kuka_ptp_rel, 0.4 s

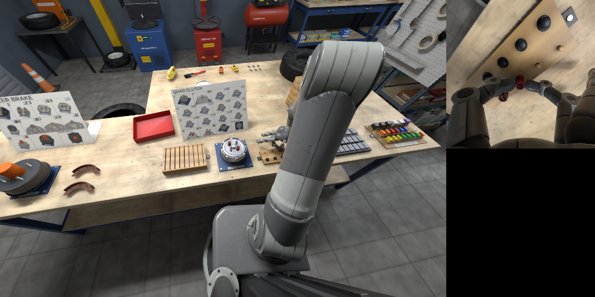R joints 13 28 -12 116 -2 42 -95, 499 -193 30, 1 0 -100, 61 79 0, 16, tips 0 -22 158, 30 124 157, 0 17 160, -30 125 157. Torso joints 747. Camera 12 154 746, 58 -2 -82, -4 -100 0

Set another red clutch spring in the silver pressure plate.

GRIP(0.4)
SET_thumb({thumb_x 0.0, thumb_y 1.6, thumb_z 0.8})
SET_index({index_x 0.0, index_y -10.0, index_z 7.3})
SET_middle({middle_x 0.0, middle_y -1.2, middle_z -0.2})
SET_ring({ring_x 0.0, ring_y -10.5, ring_z 8.0})
